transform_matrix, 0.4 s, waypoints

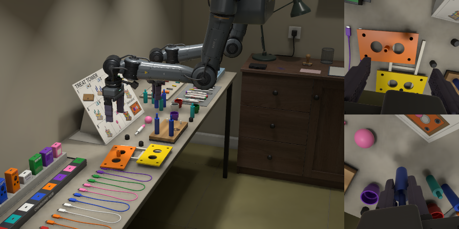R 454 -123 107, 1 -1 -100, 71 -71 1, 21. L 460 341 187, 0 0 -100, 0 -100 0, 94. Base. Camera -352 2002 926, 30 -88 -37, -95 -32 0
right matrix: 0.707 0.707 0.010 0.454 0.707 -0.707 -0.006 -0.123 0.003 0.011 -1.000 0.107; gripper: 0.021
left matrix: 1.000 0.000 -0.001 0.460 0.000 -1.000 0.000 0.341 -0.001 0.000 -1.000 0.187; gripper: 0.094
base: 0.000 0.000 0.000

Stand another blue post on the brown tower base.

right matrix: 0.708 0.706 0.006 0.396 0.706 -0.708 0.003 -0.055 0.007 0.002 -1.000 0.116; gripper: 0.018
left matrix: 1.000 0.000 0.000 0.460 0.000 -1.000 0.000 0.341 0.000 0.000 -1.000 0.187
base: 0.000 -0.001 0.000
